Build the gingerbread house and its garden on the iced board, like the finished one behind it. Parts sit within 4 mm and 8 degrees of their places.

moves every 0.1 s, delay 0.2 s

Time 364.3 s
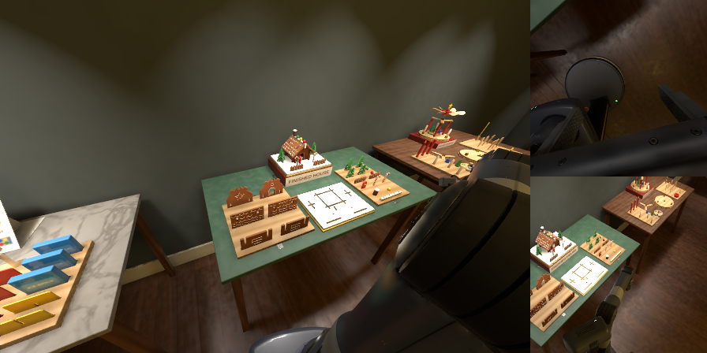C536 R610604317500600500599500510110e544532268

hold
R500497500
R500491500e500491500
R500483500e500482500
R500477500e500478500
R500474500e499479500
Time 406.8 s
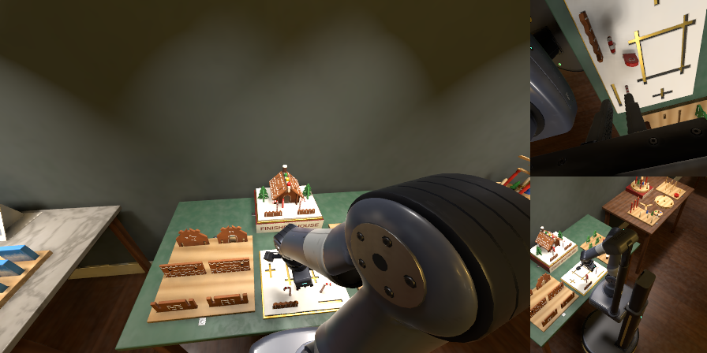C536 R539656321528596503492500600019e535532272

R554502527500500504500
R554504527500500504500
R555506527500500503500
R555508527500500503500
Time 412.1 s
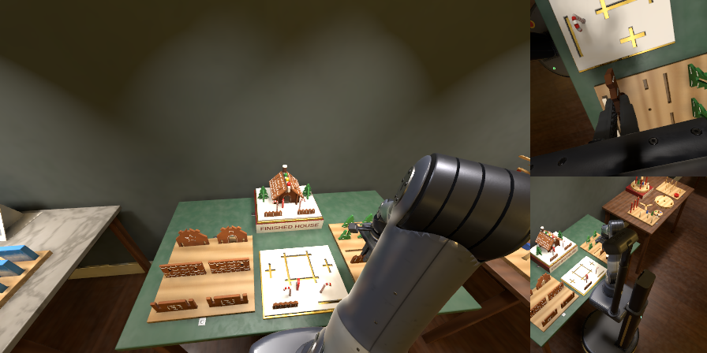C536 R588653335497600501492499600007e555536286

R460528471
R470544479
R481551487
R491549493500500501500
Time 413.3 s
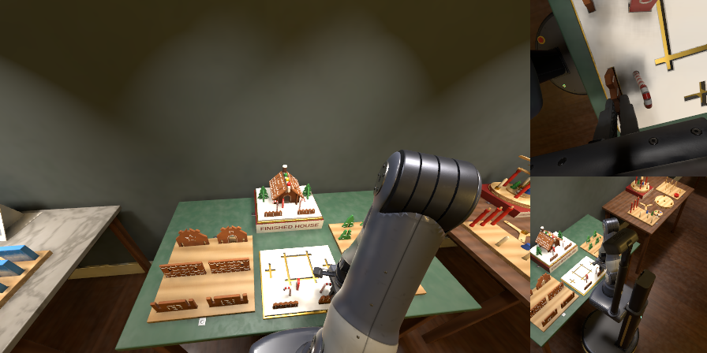C536 R563682316495600500492500600007e558542300

hold
hold
hold
R501500500
R501500501
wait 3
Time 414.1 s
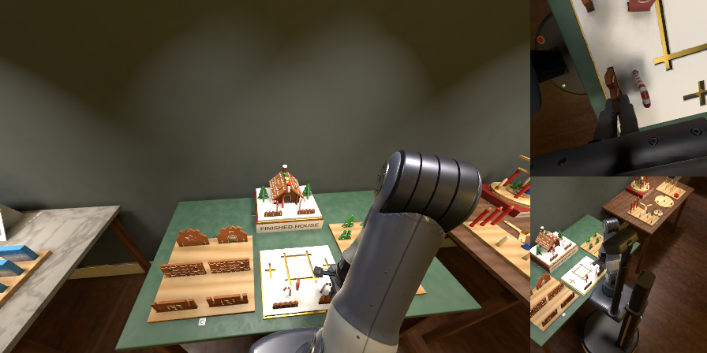C536 R563682316495600500492500600007e558542300

R500505499
R500509499500500501500
R501507500
R503503500
R502503499500500497500
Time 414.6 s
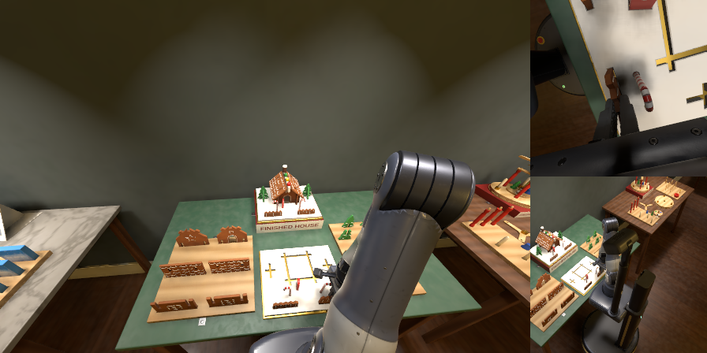C536 R563685316494600500492500600007e559543302

R500505500500500496500
R499506501501500496500
R499506500
R499503500
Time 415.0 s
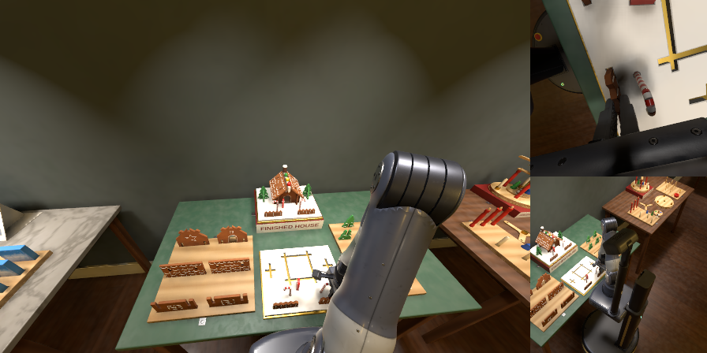C536 R563686316498600500492500600007e560545305

hold
hold
R500500500500500500513
R500498500
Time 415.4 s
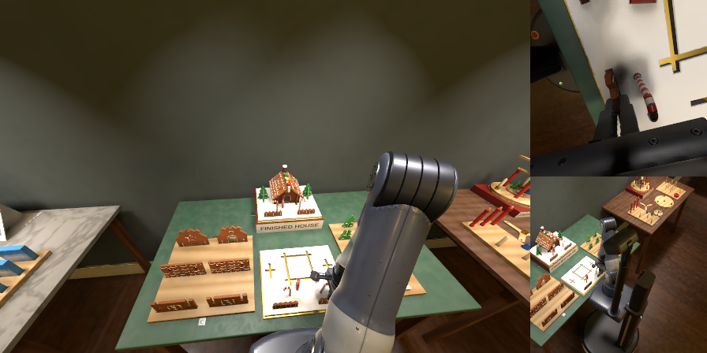C536 R563688316499600500492500600007e559546307

R500488500
R500477499
R497464499
R491455499
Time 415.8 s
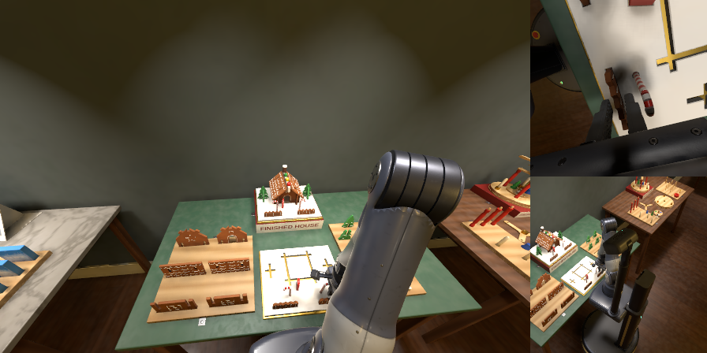C536 R563684316499600500492500600020e558544304

R475457499
R459464499
R447476499
R440487500
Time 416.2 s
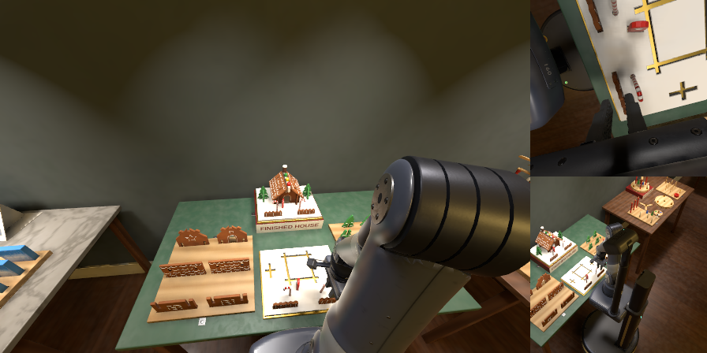C536 R555666316499600501492499600020e545534282

R438497500
R438502499
R438504499
R438505500
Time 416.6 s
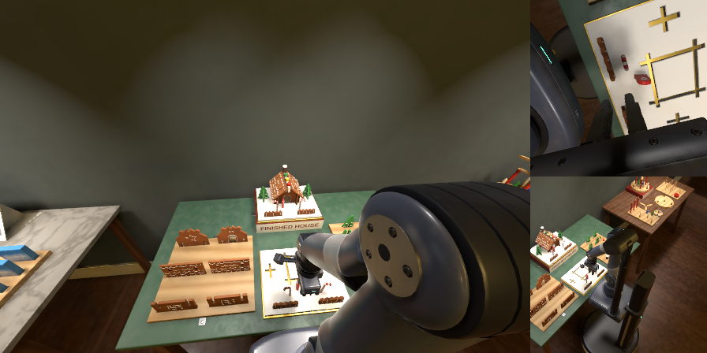C536 R530662315500600501492499600020e537532271

R437506500
R437506499
R437507499500500500500
R439509499
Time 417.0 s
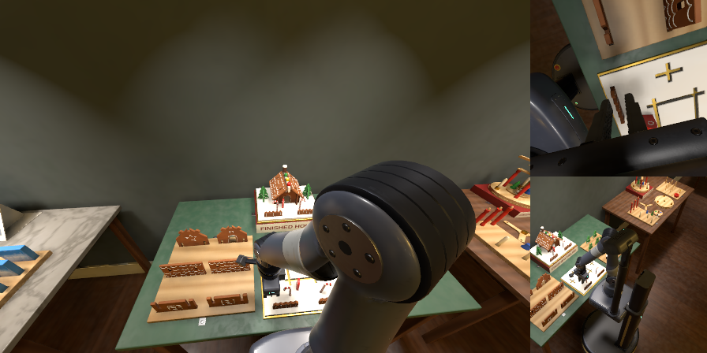C536 R503663315500600501492499600020e529533278

R443511499
R450513499
R466515499
R481516500
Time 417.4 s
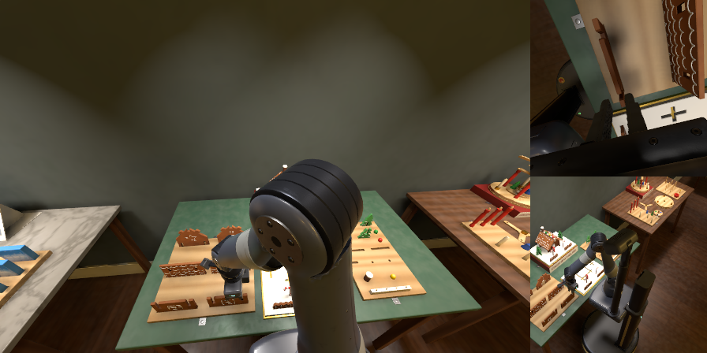C536 R478667315501600501492499600020e514538285

R493510500
hold
hold
hold
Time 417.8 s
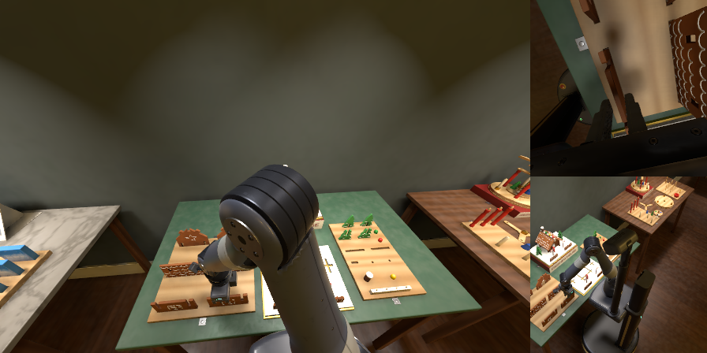C536 R470672314500600500492500600020e505542288

hold
hold
hold
R502500500
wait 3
R501508499
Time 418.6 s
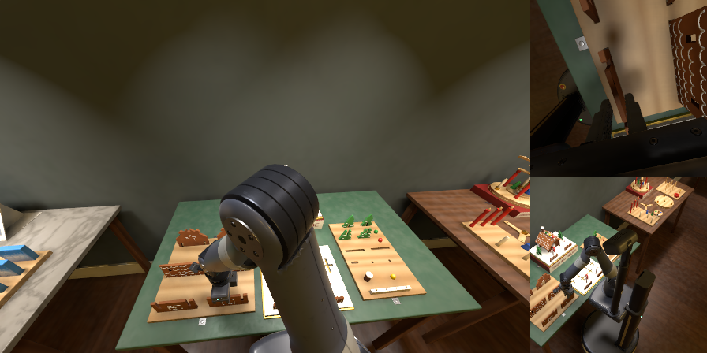C536 R470672315500600500492500600020e505542289

R501517498
R501520498
R501516499500500501486
R501509500
hold
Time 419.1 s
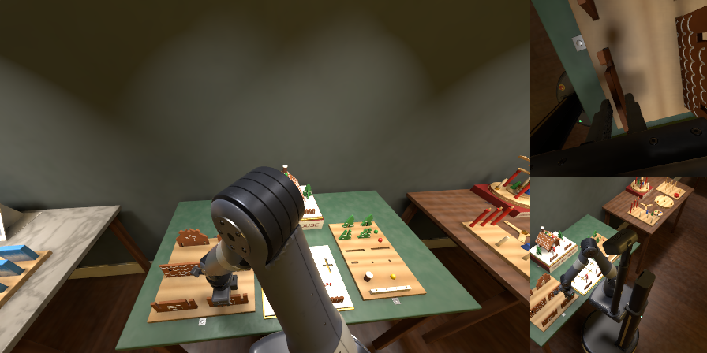C536 R470678314500600500492500600020e500545292

hold
R501498500
R501490500
R502480500500501500500
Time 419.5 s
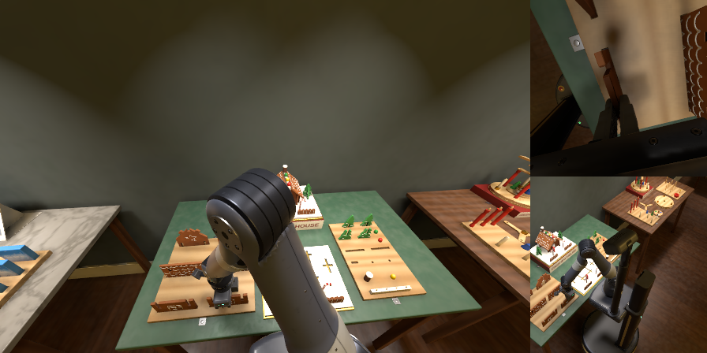C536 R470681314500600500492500600007e499546293

R507470503500505500500
R514463507500511500500
R524462513500518500500
R531466517500524500500
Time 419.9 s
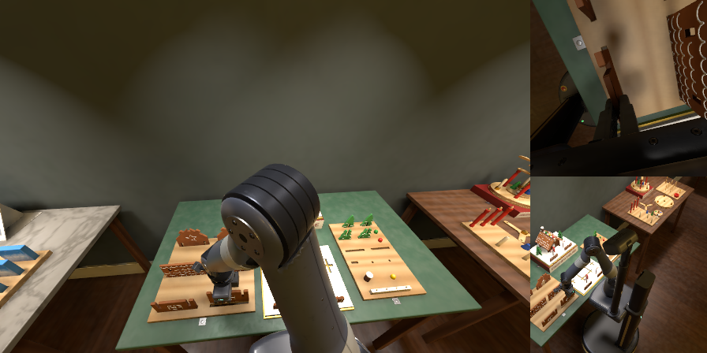C536 R472671315499600500498500600007e505542289

R535471520500527501500
R535477520500528501500
R536481520500528500500
R536484520500527500500
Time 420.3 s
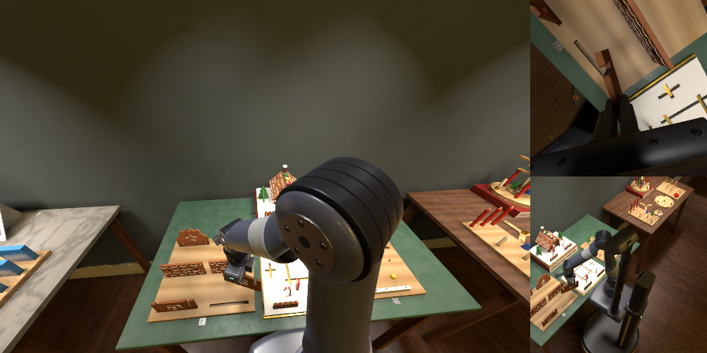C536 R485657323498600501534500594007e521535282

R536487520501528500500
R536489520501528500500
R536492520501527500500
R536496521500528500500
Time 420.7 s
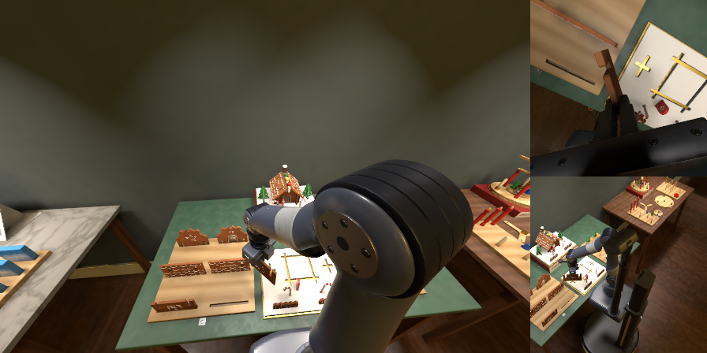C536 R500650331498600501570501572007e529533278

R536500520500528499500
R535506520501527499500
R532521519501525500500
R528536516501522500500
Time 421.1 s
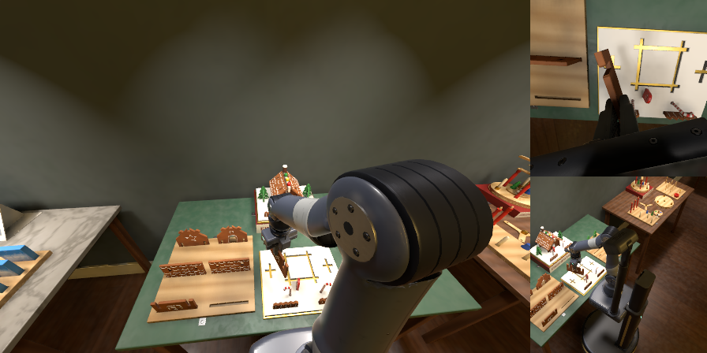C536 R516649340498600502593501537007e533533279

R520545510501515499500
R510545505501507499500
R504536502500503500500
R501524500500501500500
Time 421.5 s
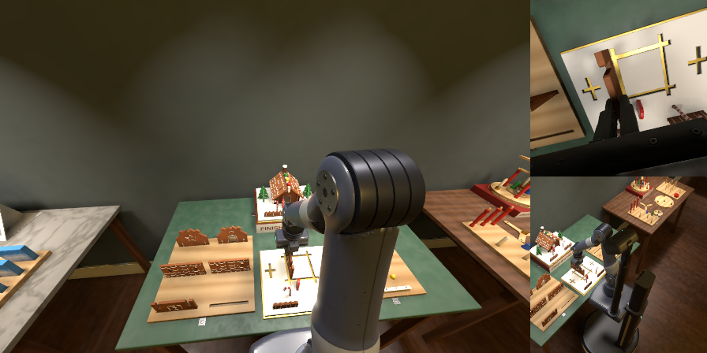C536 R526665346499600504600500509007e533537294

R501512499
hold
hold
hold
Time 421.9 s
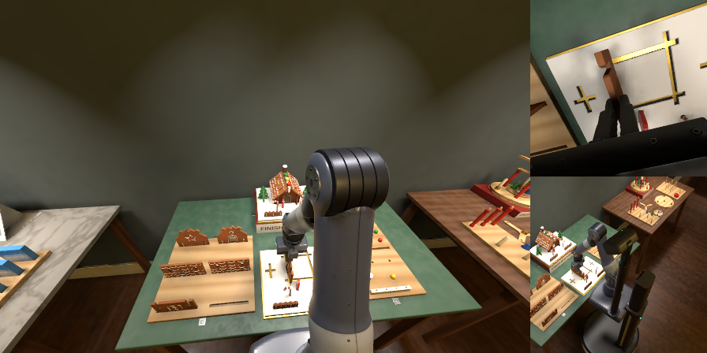C536 R527674347500600504600500508007e532542305

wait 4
R500504499
R499508498
R500507497
R501504497
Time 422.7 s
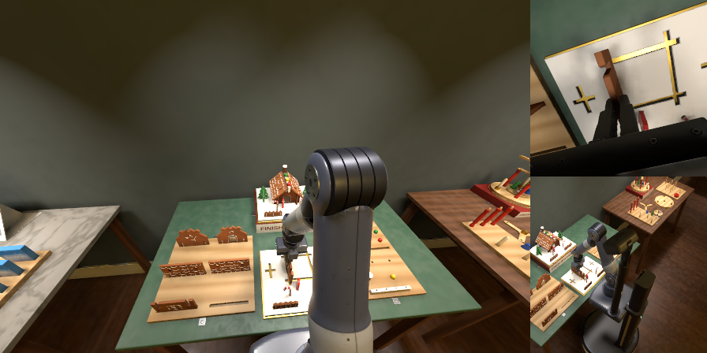C536 R526675347500600504600500508007e532542306

R501503499499500500500
R500504500498500500500
R500505501498500500500
R500506501498500500500
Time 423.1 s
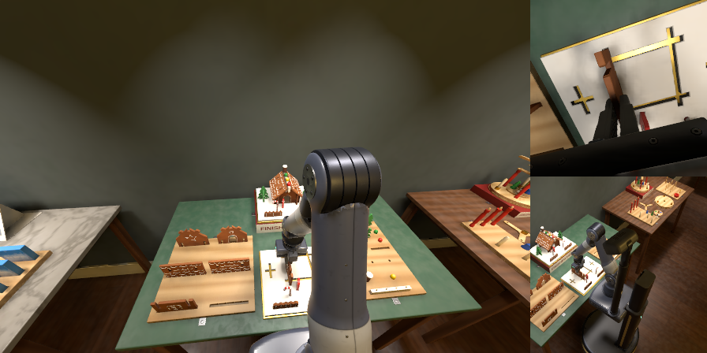C536 R526677346500600503600500508007e532543308

hold
R501500500
R501500500
hold
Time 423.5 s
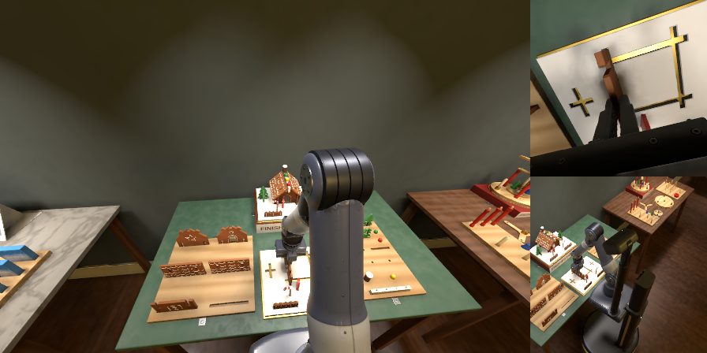C536 R526679347500600500600500508007e532545311

hold
R501500500500500500513
R501498500
R501489500
R500478499
R497468498500502500500
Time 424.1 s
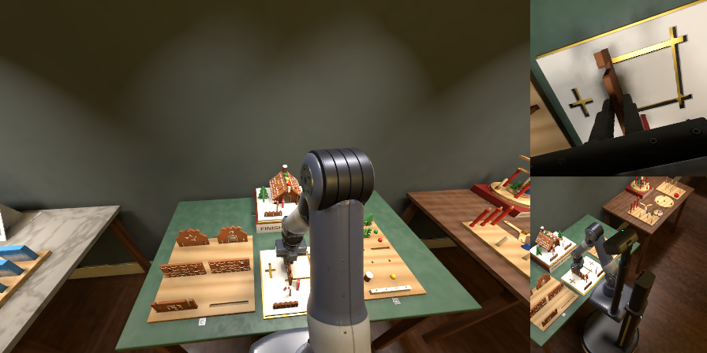C536 R526679347500600500600500508019e532545310

R489464495500505500500
R471473489500513500500
R453485483500521500500
R444494480500524500500
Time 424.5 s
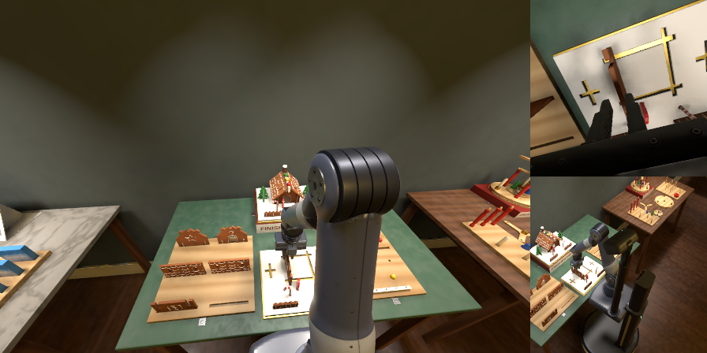C536 R524666346500600501600500504020e532539299

R443499480500525500500
R443501480500526501500
R443502480500525501500
R443503479499525501500
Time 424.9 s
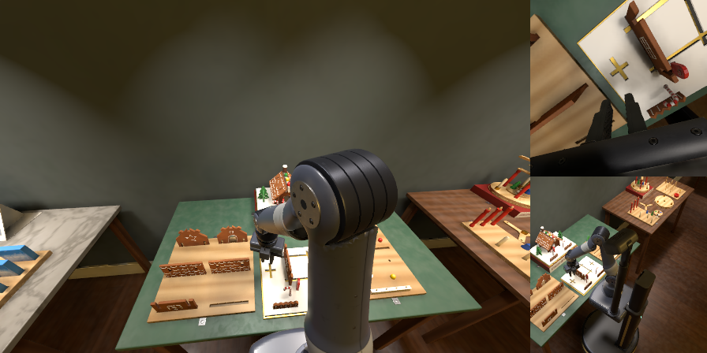C536 R502662338501600501595500470020e524537292

R443503480499525501500
R442503480500526501500
R443503480500525501500
R444503479500525501500
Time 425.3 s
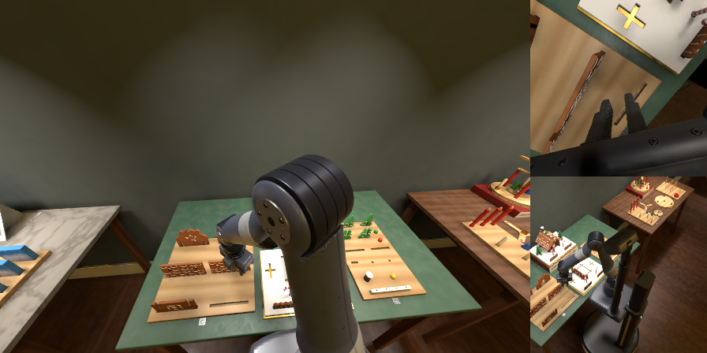C536 R476663329501600500577500436020e512540291

R443504479500525501500
R443505479500525501500
R444506480500525501500
R448508482500524501500
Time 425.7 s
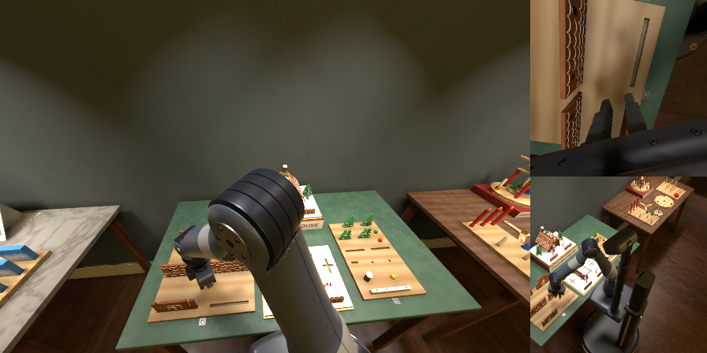C536 R451664320500600500547500412020e499545289

R456510484499520501500
R470513489499513501500
R484514494500507501500
R495509498500503501500
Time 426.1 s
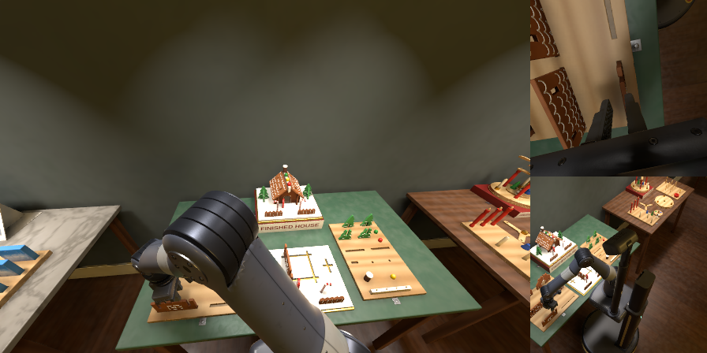C536 R429668312500600500515500401020e485553287

hold
hold
R501499500500500500500
hold
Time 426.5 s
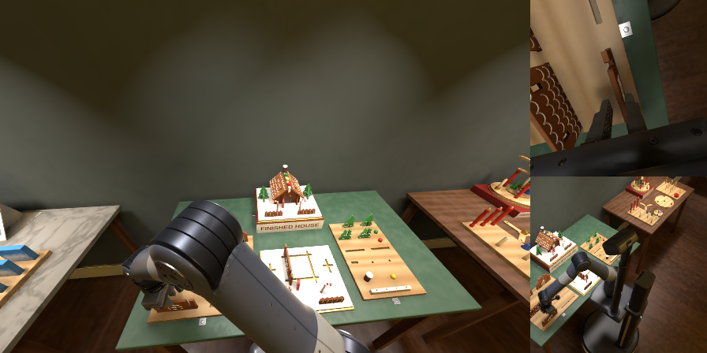C536 R424672310500600500508500400020e481556287

hold
R501509500
R501517499
R500519499
R501516499500500500486
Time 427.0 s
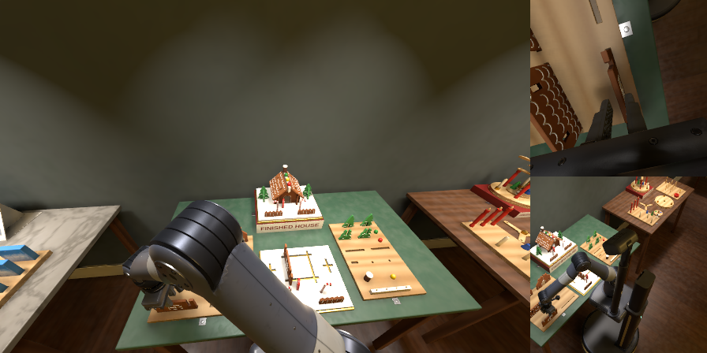C536 R424673310500600500508500400020e480557288

R501510500
hold
hold
R501498500
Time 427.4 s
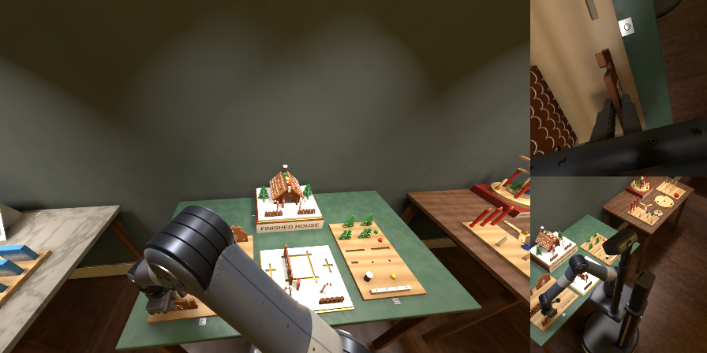C536 R424680310500600500508500400008e477560289

R501489500
R503479500501499501500
R514469503501496500500
R527464507500491500500
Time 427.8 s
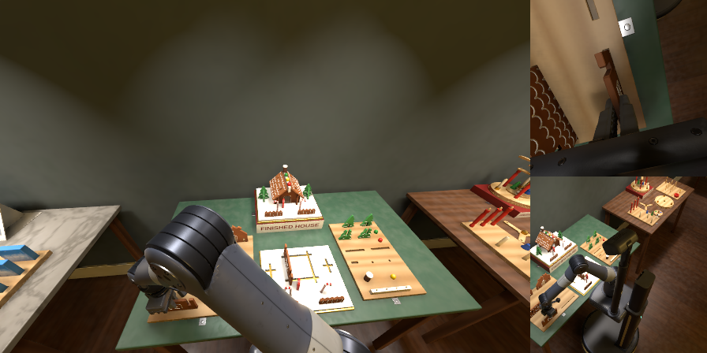C536 R424678310500600500508500400007e478559288

R541467512500486500500
R553474516500482499500
R558480517500480499500
R559484517500479499500
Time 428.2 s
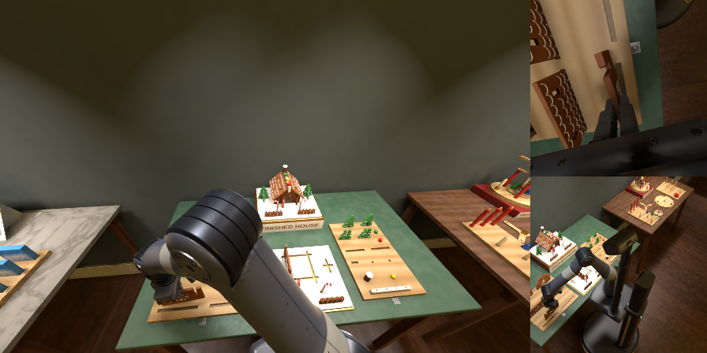C536 R435665313500600500521501402007e490549287

R560487518500479499500
R560488518500480499500
R562489518500479499500
R562490518501479499500
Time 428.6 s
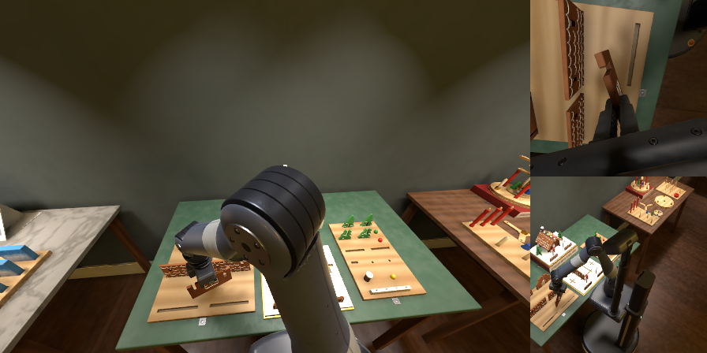C536 R460658321500600501550500413007e508540286

R561492519501479499500
R561494518501479499500
R561495518501479499500
R562496519500478499500
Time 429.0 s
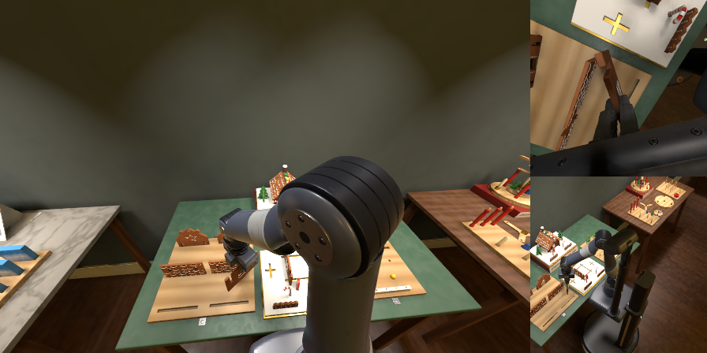C536 R487654329500600501574501433007e523535283

R561498519500479499500
R562500519501479499500
R561501518501479499500
R561504518501479499500
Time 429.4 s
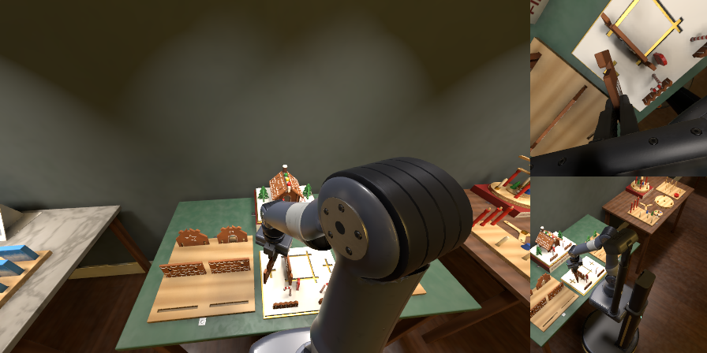C536 R513652337500600502592501460007e532534281

R559513519501479499500
R555523517501481499500
R542534513501486499500
R529541509501490499500
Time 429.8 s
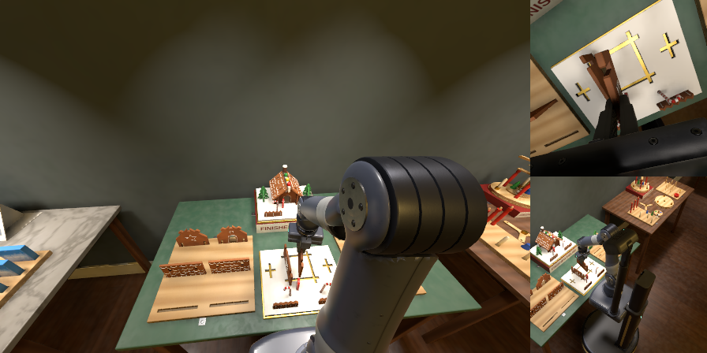C536 R539655345499600503600501492007e539535287

R515537505500495499500
R505526502
R501513500
hold
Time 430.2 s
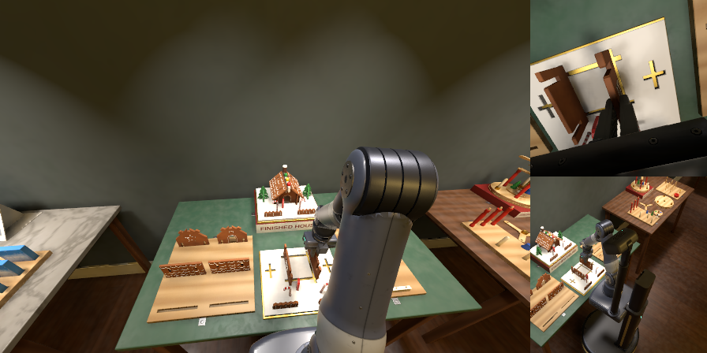C536 R552670349499600504600501507007e545541303

hold
R500500500
hold
hold
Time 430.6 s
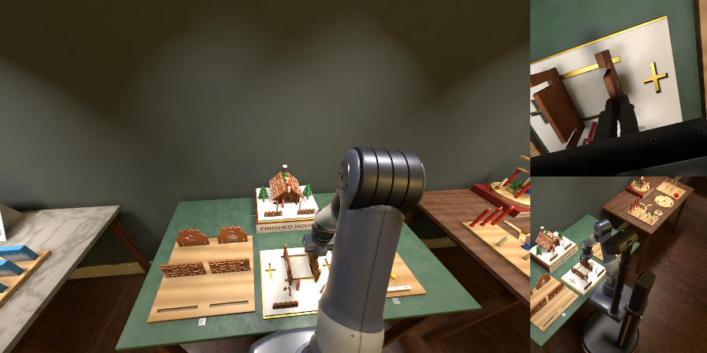C536 R552674349499600504600500507007e546543306

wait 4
R499499499
hold
hold
hold
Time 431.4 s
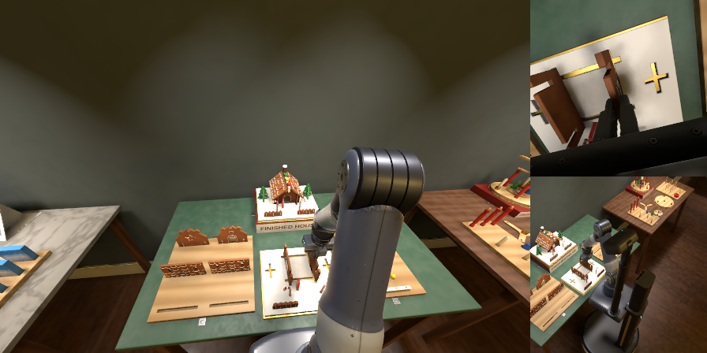C536 R552674349499600504600500507007e545543306

R500505499501499500500
R500509499
R500507498
R501503497
R501503498499500500500
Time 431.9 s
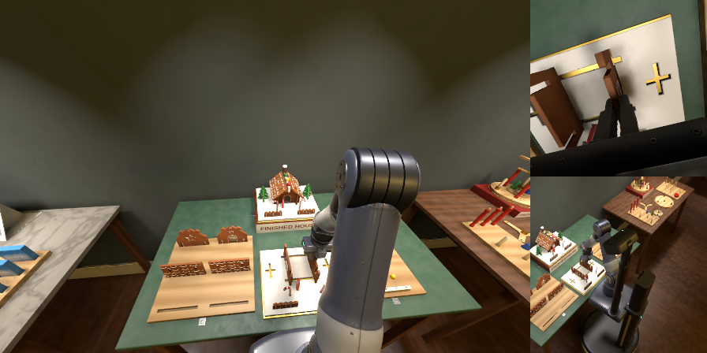C536 R552676349499600504600500508007e546544307

R500504500497500500500
R500506501
R500506501498500500500
R500503501
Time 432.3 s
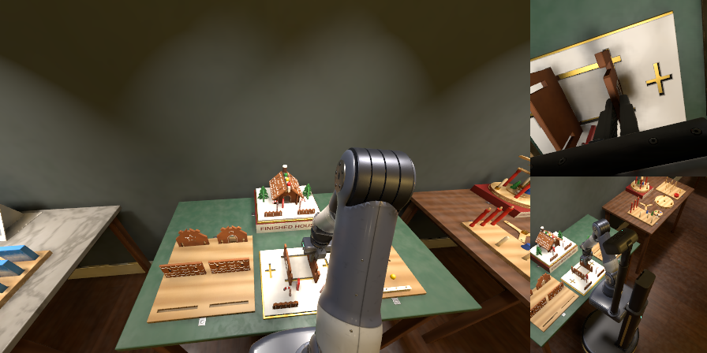C536 R552678349499600502600500508007e546545309

hold
hold
R500500499500500500513
R500498499
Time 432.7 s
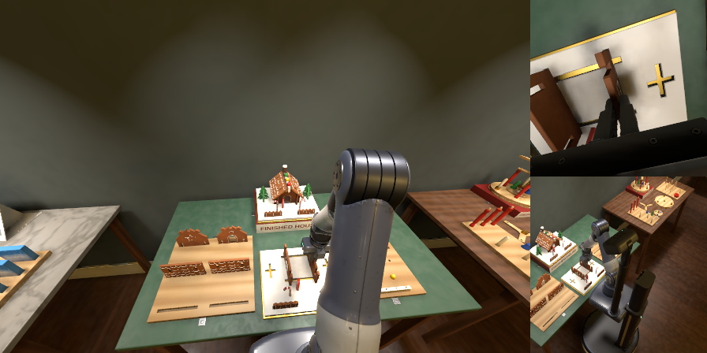C536 R552679349500600501600500508007e546546312

R500489500
R500478500
R497467501500498500500
R490462503500494500500
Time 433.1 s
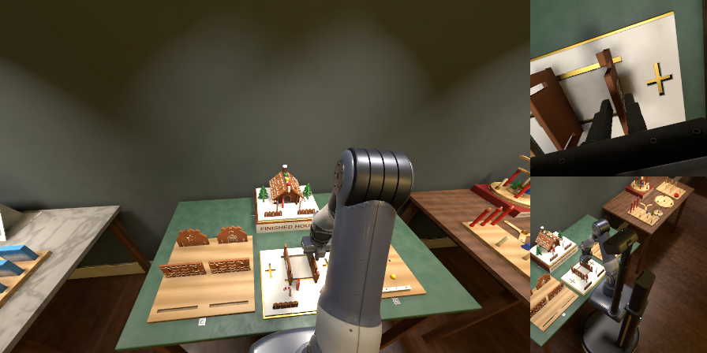C536 R552676349500600501600500508020e546545310

R472469509500486500500
R454479515500477500500
R446486518500473500500
R444490519500471500500
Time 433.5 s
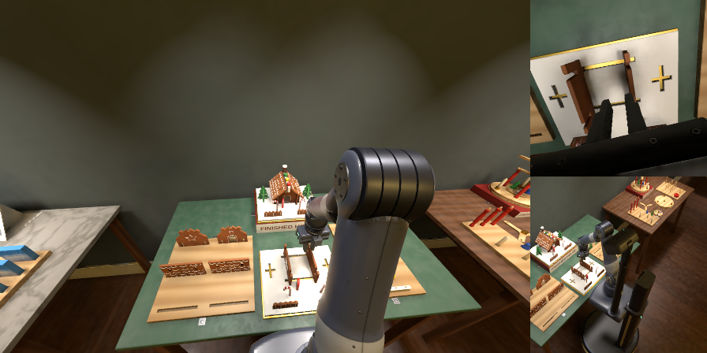C536 R543662352500600501597500524020e541539299

R444493519500471500500
R444494519500471501500
R445494519500471501500
R444495519500471500500
